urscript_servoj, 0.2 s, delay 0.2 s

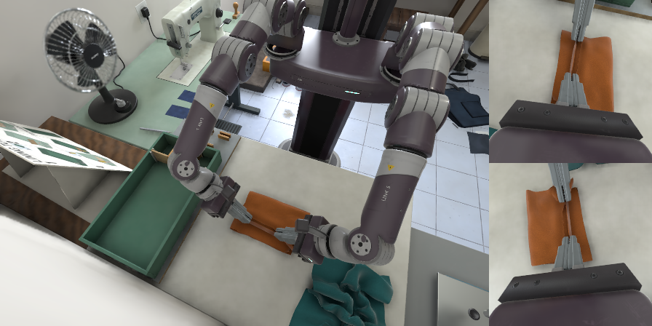R joints 6 63 29 30 -134 -69 -116, 613 -96 35, 3 67 -74, 100 -4 1, 2. L joints -2 74 14 32 -131 -69 -113, 619 9 35, -3 -71 -70, -100 5 -1, 2. Torso joints 702. Base. Camera 814 15 657, -49 -25 -84, -39 92 -4
servoj([0.1053, 1.0969, 0.5093, 0.5297, -2.3346, -1.1972, -2.0213]) # right
rq_move(250) # right
servoj([-0.0378, 1.2904, 0.2464, 0.5615, -2.2784, -1.2103, -1.9775]) # left
rq_move(250) # left
set_torso([0.702])
set_base([0.000, 0.000, 0.0000])

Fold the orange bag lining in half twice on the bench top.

servoj([0.1035, 1.1680, 0.4519, 0.4859, -2.3199, -1.1665, -1.9423]) # right
rq_move(174) # right
servoj([-0.0351, 1.3705, 0.1856, 0.5014, -2.2714, -1.1858, -1.8931]) # left
rq_move(174) # left
